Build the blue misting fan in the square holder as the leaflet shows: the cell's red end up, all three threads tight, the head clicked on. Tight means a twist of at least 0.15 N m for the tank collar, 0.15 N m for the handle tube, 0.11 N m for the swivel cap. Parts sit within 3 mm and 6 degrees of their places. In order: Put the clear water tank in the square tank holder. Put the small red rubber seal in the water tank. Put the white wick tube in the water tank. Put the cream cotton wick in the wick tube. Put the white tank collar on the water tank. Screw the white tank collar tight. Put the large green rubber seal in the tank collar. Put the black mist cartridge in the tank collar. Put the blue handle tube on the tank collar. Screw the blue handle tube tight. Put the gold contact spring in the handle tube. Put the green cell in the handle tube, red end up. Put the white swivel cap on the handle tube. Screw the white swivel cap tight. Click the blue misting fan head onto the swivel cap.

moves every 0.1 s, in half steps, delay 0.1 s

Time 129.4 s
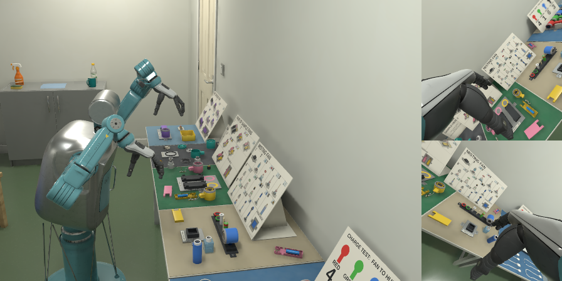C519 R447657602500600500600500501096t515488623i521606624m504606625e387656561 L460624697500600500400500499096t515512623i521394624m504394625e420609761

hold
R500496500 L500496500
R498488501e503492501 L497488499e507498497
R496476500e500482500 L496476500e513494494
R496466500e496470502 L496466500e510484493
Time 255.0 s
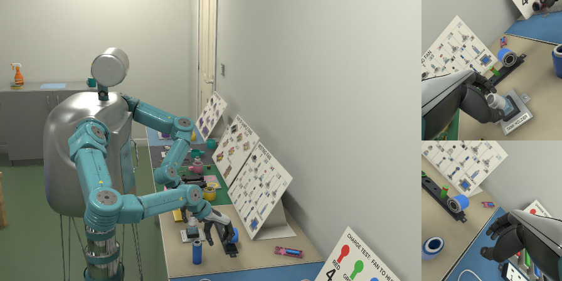C519 R515695552500600500596500527028t516525624i524568625m506568625e435638500 L491709610500600500404500473040t515481625i524425626m507425626e477637672

hold
hold
Lt500494500i500506500m500506500
L502500499499502498500e497512508
L500500500500506500500i500506500m500506500e497516512
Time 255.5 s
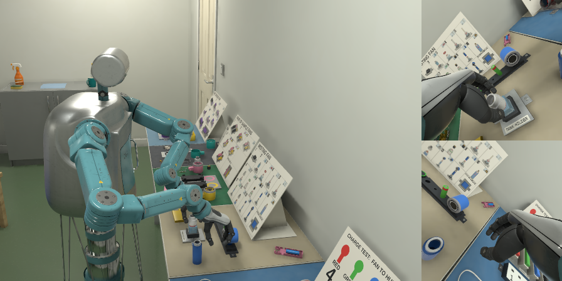C519 R515695552500600500596500527028t516525624i524568625m506568625e435638500 L492709610500600500404500471035t515478625i524428626m507428626e476639672

L501502502500514500500t500495500i500507500m500506500e498514519
L501502502500532500500t500492499i500505499m500504499e500514533
L500500500500550500500t502475492i499512496m499511495
L500500500500570500500t504460483i498518493m499517492
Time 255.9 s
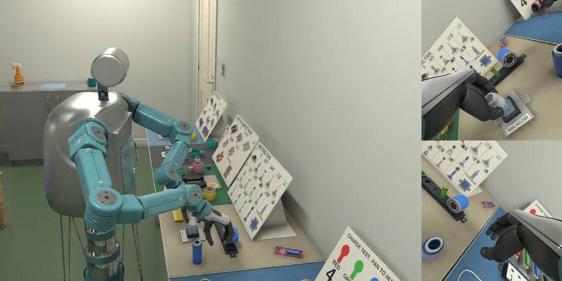C519 R515695552500600500596500527028t516525624i524568625m506568625e435638500 L492709610500600501401500487028t515476625i524433626m507433626e476641678

L502500499498586501500t504460482i497519493m499517492
L502500499498592501500t504459481i497522492m499520491e514458568
L500500500498594501500
L500500500500594500500t503462483i497521493m500519492e511446548
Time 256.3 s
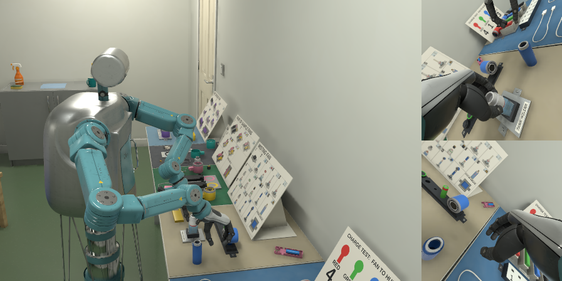C519 R515695553500600500596500527028t516525624i524568625m506568625e435638500 L492709610500600500411500546024t516473624i525433625m505433625e479633691

L501502502500594500500t503465485i496519494m500517493e507456539
L500502500499594503500t502469488i496517495m500515494e506460522
L498502501499588503500t501473490i497515495m500513495
L503498501498556501500t501475492i498515496m501512496
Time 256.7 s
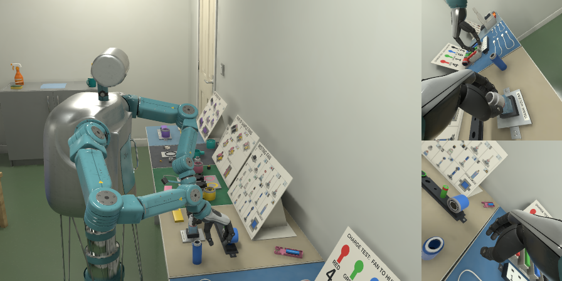C519 R515695552500600500596500527028t516525624i524568625m506568625e435638500 L491709610500600500460500592025t516473624i524432625m505433625e481623694

L504498500t501477492i498514496m501511496
hold
Lt500477493i497512497m499511496
L501500502500500500500
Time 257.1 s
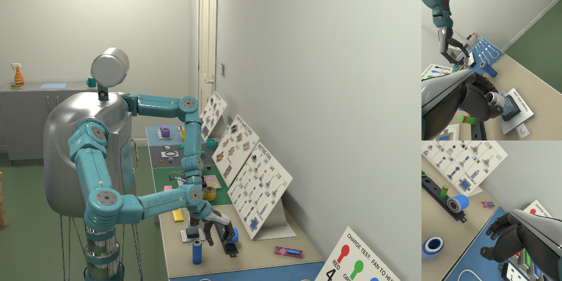C519 R515695552500600500596500527028t516525624i524568625m506568625e435638500 L492709610500600499476501597025t516473624i525433625m507433625e482619692

L500500500t501474491i497514496m499512495
hold
L500502500501506502500
L498502501501516502500t502471490i498516495m500514495e504466465
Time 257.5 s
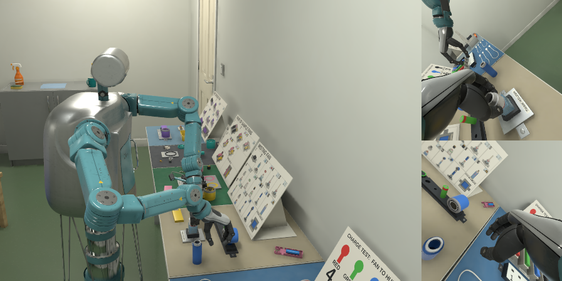C519 R515695553500600500596500527028t516525624i524568625m506568625e435638500 L492709610500600499476501597025t515473624i524433626m505433625e482618691

L498502501502524499500t502470489e502456457
L501500502502522499500i498517495e501472469
L503500501502518499500
L502500499500520500500i497516495
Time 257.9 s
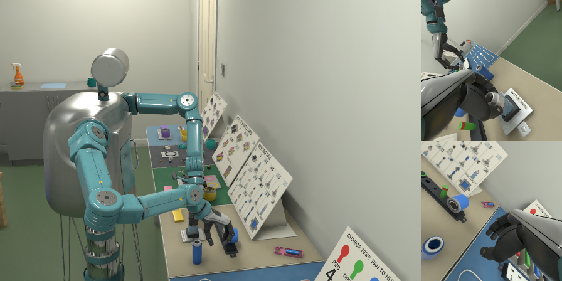C519 R515695552500600500596500527028t516525624i524568625m506568625e435638500 L492709610500600500491500600025t515473624i524433625m505434625e482613687

L501502502500524500500t502471489
L501502502500526500500t501472490m501513495
L499500503500528500500
L499500503500530500500
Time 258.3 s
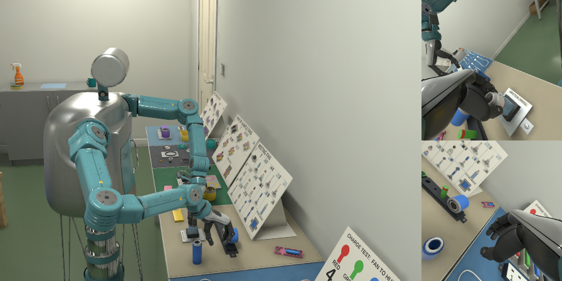C519 R515695553500600500596500527028t516525624i524568625m506568625e435638500 L492709610500600499505501600025t516473624i524433625m506433625e481623693

L501500502500530500500t501473490i498515495m500512495
L501500502502528499500t501474491i498515496
L500502500502528499500i498514496m499511496
L500502500501530497500i498515496
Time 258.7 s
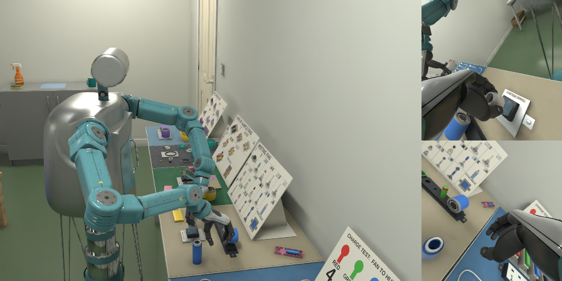C519 R515695552500600500596500527028t516525624i524568625m506568625e435638500 L492709610499600499526501597025t516474624i524433625m507434625e480631694

L501500502502530499500
L501500502502528499500
L500500500500528500500
L500500500500528500500t498474490m501511496
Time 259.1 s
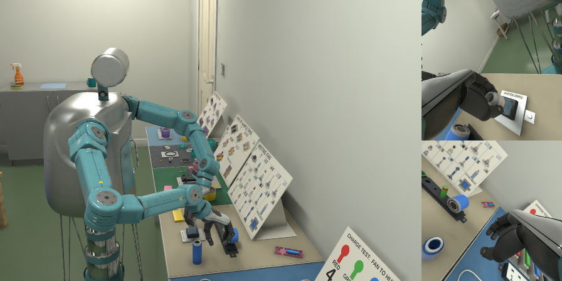C519 R515695552500600500596500527028t516525624i524568625m506568625e435638500 L492709610500600499547501588025t518473624i524432626m506434625e479635689

L501500502502528499500
L501500502502526499500e500498471
L500500500502520499500t496473490i498516495
L501500502502514499500
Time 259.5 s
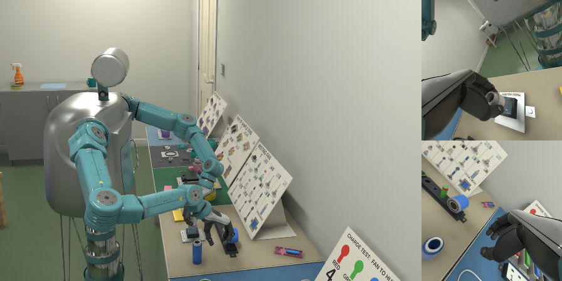C519 R515695552500600500596500527028t516525624i524568625m506568625e435638500 L492709610499600499561501579025t519473624i524432626m506434625e479636685

L499500503502512499500
L499500503502512499500
L500500500500496500500t494472490i498517495m500511496
hold
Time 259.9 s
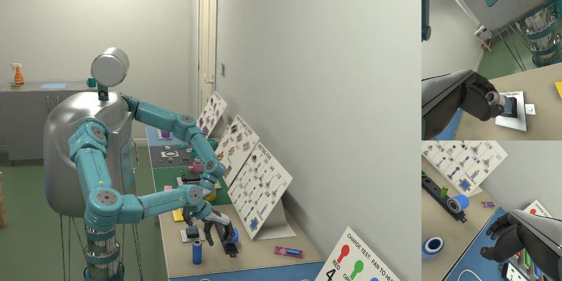C519 R515695552500600500596500527028t516525624i524568625m506568625e435638500 L492709610499600499568501574025t519473624i524432626m506434625e478636683

hold
hold
hold
Lt496485496i499508498m500506498
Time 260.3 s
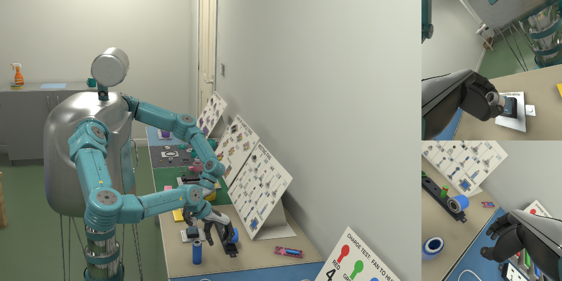C519 R515695552500600500596500527028t516525624i524568625m506568625e435637500 L492709610499600499564501576025t518473624i524432626m506434625e478636684

Lt500499500i500499500m500500501
Lt500501500m500499500
Lt500501500i500498500m500498500
Lt499501500i500498500m500498500
Lt499502500i500498500m500497500
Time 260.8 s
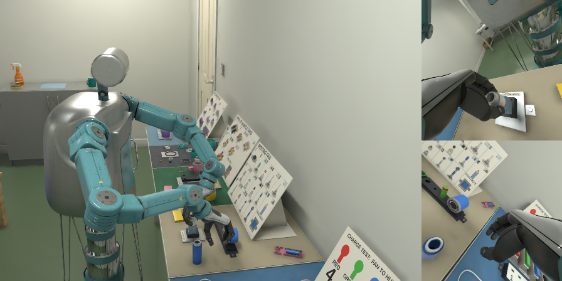C519 R515695552500600500596500527028t516525624i524568625m506568625e435637500 L492709610499600499565501576030t519476625i524430626m506432625e478636684

Lt498508500i500493500m500491500
Lt498511500i500491500m500488500
Lt498508500m500491500
Lm500496500
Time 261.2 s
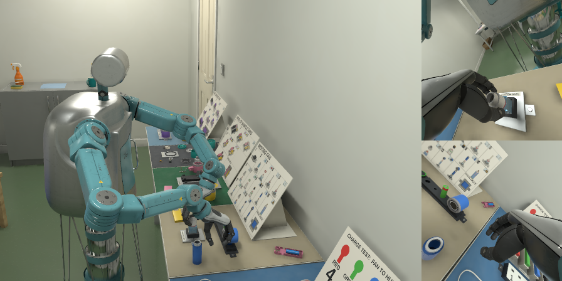C519 R515695552500600500596500527028t516525624i524568625m506568625e435637500 L492709610499600499565501576046t517484625i524422626m506422625e478636684

Lt499501500i499499500
hold
Lt499500500
hold
L500494500
L500482500
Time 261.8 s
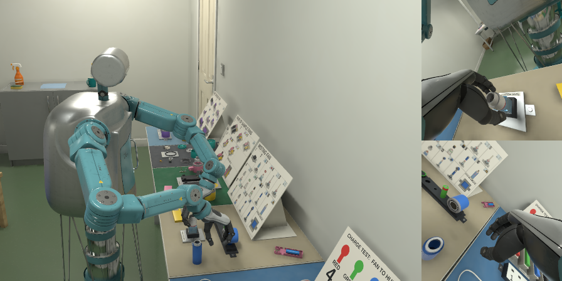C519 R515695552500600500596500527028t516525624i524568625m506568625e435637500 L492709610499600499565501576050t515486625i523420626m506420625e478636684

L501464502500494500500
L501444502500486500500
L509442509500468500500e511452543
L522454523500448500500
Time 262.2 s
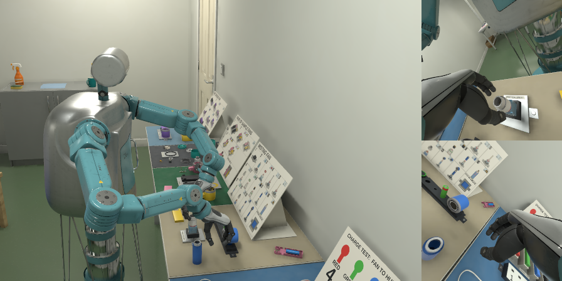C519 R515695552500600500596500527028t516525624i524568625m506568625e435637500 L492699610500600499556501583050t515486625i523420626m506420625e480629690

L530474537501434502500
L536490543501428502500
L539498546501428502500e496450553
L541502545500428500500e496436535
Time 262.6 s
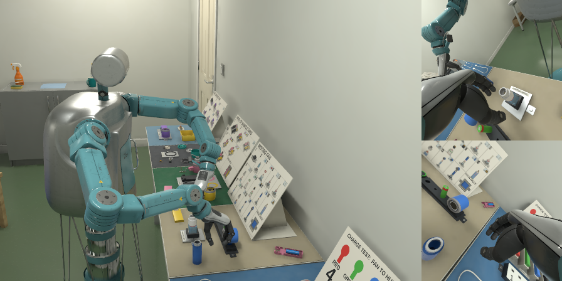C519 R515695553500600500596500527028t516525624i524568625m506568625e435638500 L500696619499600500509500600050t515486625i523420626m506420625e480619703

L536504540500434500500e499428512
L530504532500444500500e500428491
L525504530501452502500e500444487
L525504530501452502500e496490515
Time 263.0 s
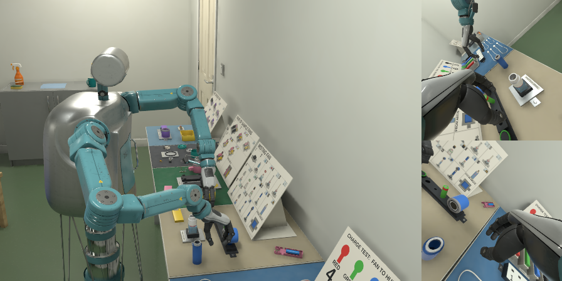C519 R515695552500600500596500527028t516525624i524568625m506568625e435638500 L507696626500600500467500595050t515486625i523420626m506420625e480606704

L529506535501442502500e489546552
L536510540500432500500e485568558
L539518541499428498500
L533532533501428497500
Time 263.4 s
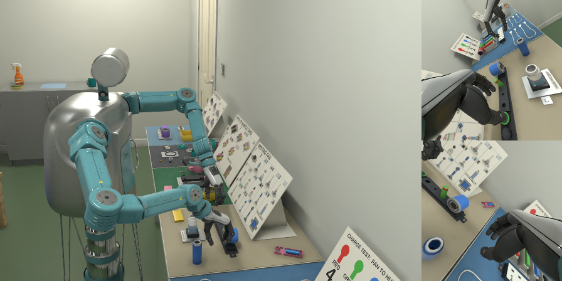C519 R515695553500600500596500527028t516525624i524568625m506568625e435638500 L513699634499600500429499571050t515486625i523420626m506420625e477617713

L525546526501428497500
L517552517501428497500e496566478
L509552509500434500500e499558465
L504546503500444500500e500550462
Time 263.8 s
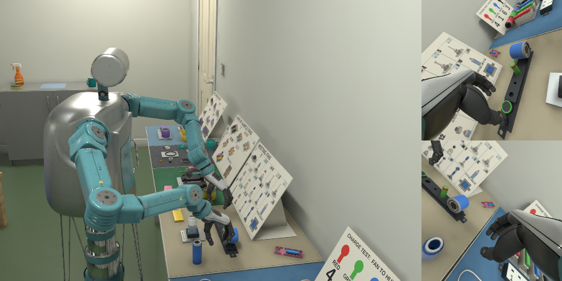C519 R515695553500600500596500527028t516525624i524568625m506568625e435637500 L517708638499600500404499527050t515486625i523420626m506420625e476630710

L500536500502460499500e501538469
L502520499502476499500
hold
L500504500500498500500
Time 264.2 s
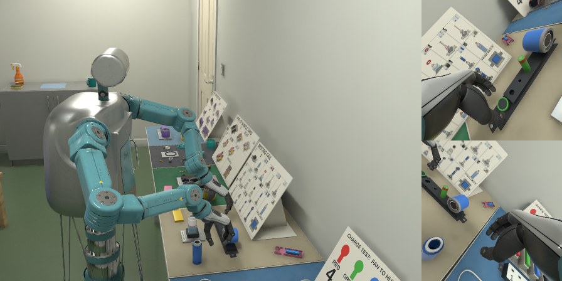C519 R515695552500600500596500527028t516525624i524568625m506568625e435638500 L518713638499600500400499507050t515486625i523420626m506420625e476635706

hold
hold
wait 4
L500506500
L502516499
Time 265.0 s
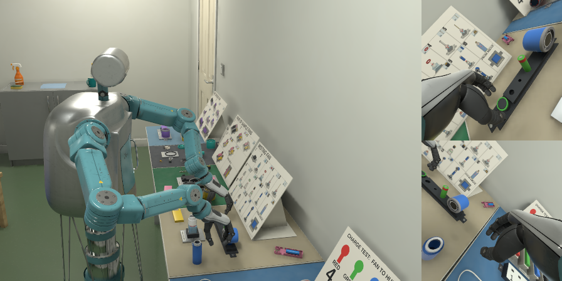C519 R515695552500600500596500527028t516525624i524568625m506568625e435638500 L518714638499600500400499507050t515486625i523420626m506420625e476636706

L504528498499498498500
L504534498
L501532497
L501522497
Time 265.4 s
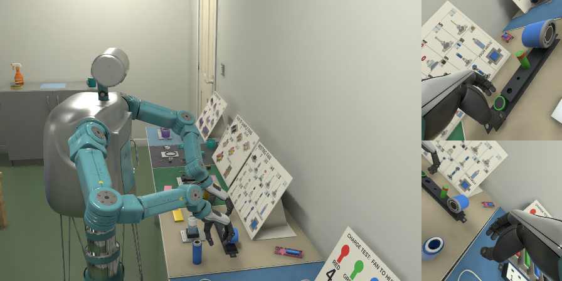C519 R515695552500600500596500527028t516525624i524568625m506568625e435638500 L518720638500600500400500507050t515486625i523420626m506420625e475640704

L500510500502500499500
hold
L500500500
hold
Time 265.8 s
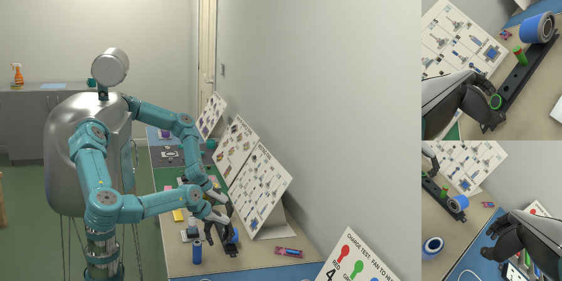C519 R515695552500600500596500527028t516525624i524568625m506568625e435638500 L518722638500600500400500507050t515486625i523420626m506420625e475641703

hold
Lt500495500i500505500m500505500
hold
Lt500495500i500506500m500505500
Lt500495500i500506500m500505500
Lt500495500i500507500m500505500
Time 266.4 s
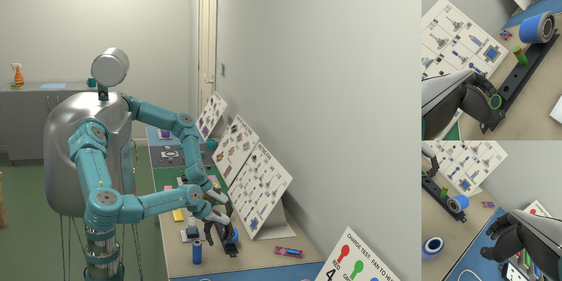C519 R515695552500600500596500527028t516525624i524568625m506568625e435638500 L518722638500600500400500507041t515481625i523426626m506425625e475641703

Lt500495500i500507500m500505500
Lt500495500i500507500m500505500
Lt500495500i500507500m500505500
Lt500499499i500502499m500505500
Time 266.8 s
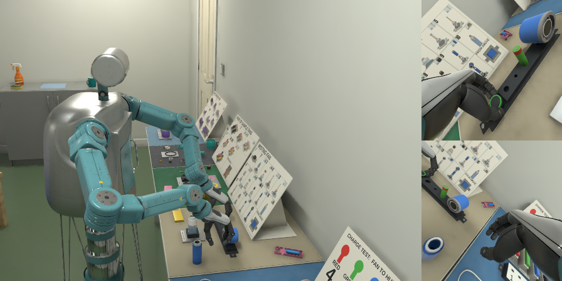C519 R515695552500600500596500527028t516525624i524568625m506568625e435638500 L518722638501600500400500506030t515477625i523432626m506431625e475641703

Lt500497499i500504499m500501500
Lt500492498i500505498m500502499
Lt500489498i500507498m500503498
Lt500490498
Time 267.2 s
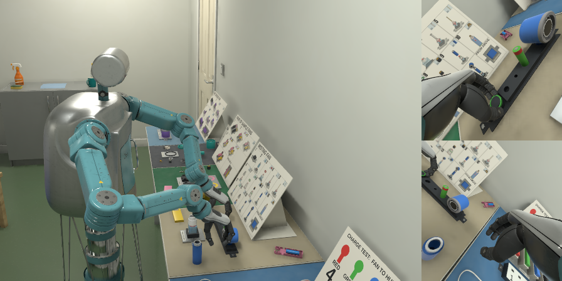C519 R515695552500600500596500527028t516525624i524568625m506568625e435638500 L518722638501600500400501506027t515476624i524434626m506432626e475641703

Lt501491498
Li499506499
hold
hold
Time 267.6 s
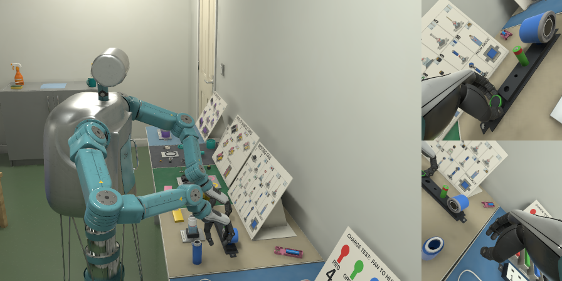C519 R515695553500600500596500527028t516525624i524568625m506568625e435638500 L518722638501600500400501506027t515475624i524434626m506433625e475641703

hold
L500490500
L497478499500502500500e506480504
L489458492500506500500
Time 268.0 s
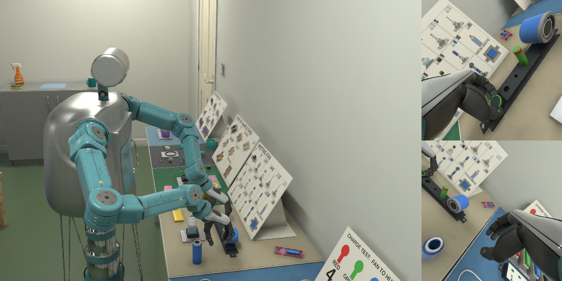C519 R515695552500600500596500527028t516525624i524568625m506568625e435638500 L518720638500600500400500507027t515475624i524434626m506432625e475639703

L477442480500510500500
L461436463500514500500t501494499i499505498m500503499
L449440451500514500500
L440448442501516502500t502493499e512476474
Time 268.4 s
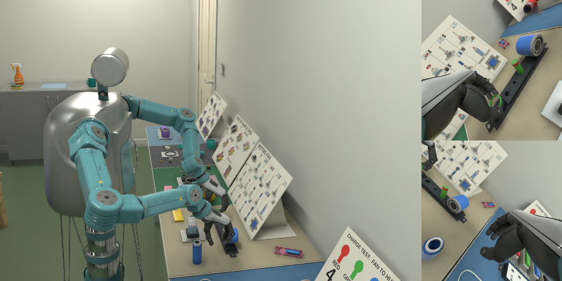C519 R515695553500600500596500527028t516525624i524568625m506568625e435637500 L512709633501600500401501514027t515475624i524434626m506432625e477634704

L436452435501516502500t502492498i499505499e514478463
L437458432500516500500t502493499e512484455
L439466431500516500500t501493499m500502500e510490451
L447480439501514502500e506498451
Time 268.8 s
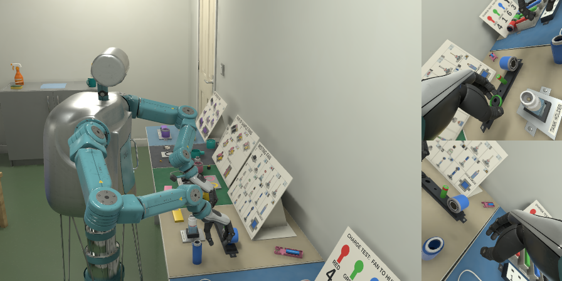C519 R515695552500600500596500527028t516525624i524568625m506568625e435638500 L499699619501600500403501526027t516476624i524434626m506433625e480630695

L457496450501510502500e502504457
L474510468498508501500
L488516484
L496512495500502500500
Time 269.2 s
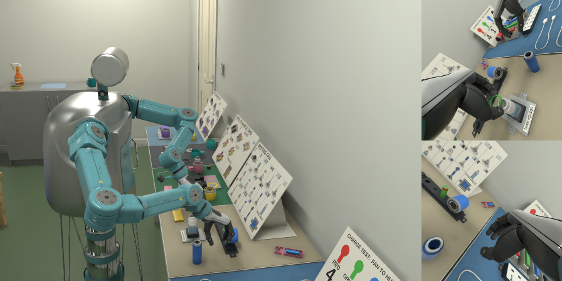C519 R515695552500600500596500527028t516525624i524568625m506568625e435637500 L491699610500600500405500533027t516476625i524434626m506433625e480632688

hold
L500502500
hold
hold
hold
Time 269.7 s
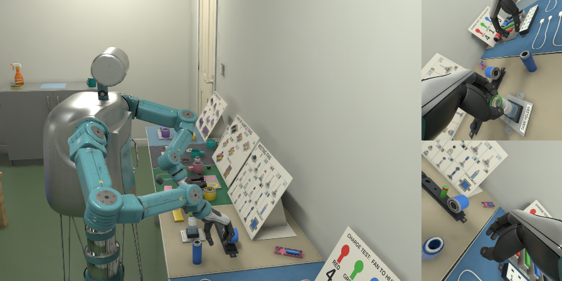C519 R515695552500600500596500527028t516525624i524568625m506568625e435637500 L491700610500600500406500533027t516476625i524434626m506433625e479632688

hold
hold
hold
L499500503
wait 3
L505506497504500514500
L512512497509502524500
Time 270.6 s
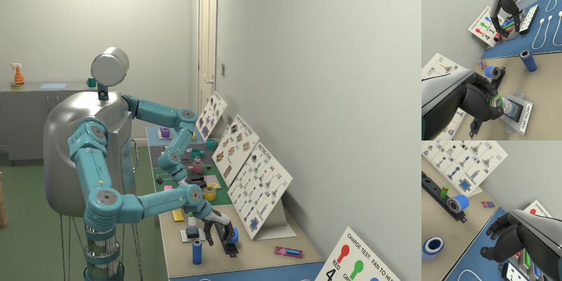C519 R515695552500600500596500527028t516525624i524568625m506568625e435637500 L491700610499600500406499533027t516476625i524434626m506433625e479632688

L514510496509500529500
L509506496508500527500
L505504497507500525500
L504504498507500519500
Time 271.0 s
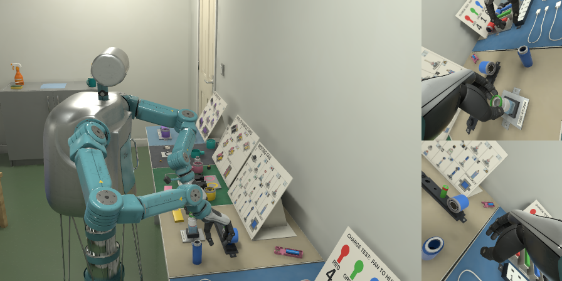C519 R515695552500600500596500527028t516525624i524568625m506568625e435637500 L492702609479598507408478533027t516476625i524434626m506433625e480631685

L502502499503500512500
L500502500
L496502502500500500500
L495502503
